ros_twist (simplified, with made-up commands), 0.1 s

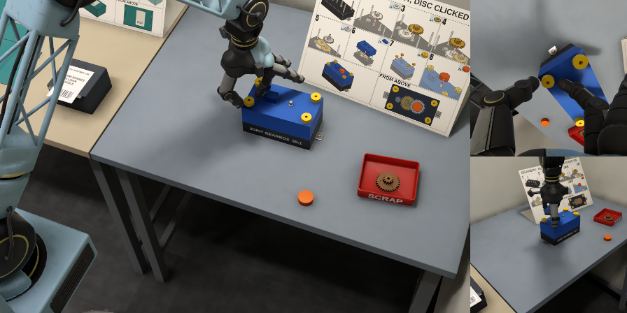R 682 -237 124, 0 0 -100, 79 -61 0, 32, tips 0 -29 176, 30 125 157, 0 26 178, -30 125 157. Base. Camera -259 -683 1291, 52 28 -80, 39 -92 -6

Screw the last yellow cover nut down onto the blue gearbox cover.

twist: {linear: {x: -0.003, y: 0.008, z: -0.011}, angular: {x: -0.01, y: -0.02, z: 1.90}}
gripper: {position: 0.032}
thumb: {thumb_x: 0.000, thumb_y: 0.000, thumb_z: 0.000}
index: {index_x: 0.000, index_y: 0.000, index_z: 0.000}
middle: {middle_x: 0.000, middle_y: 0.000, middle_z: 0.000}
ring: {ring_x: 0.000, ring_y: 0.000, ring_z: 0.000}
cmd_vel: {linear: {x: 0.000, y: 0.000}, angular: {z: 0.00}}
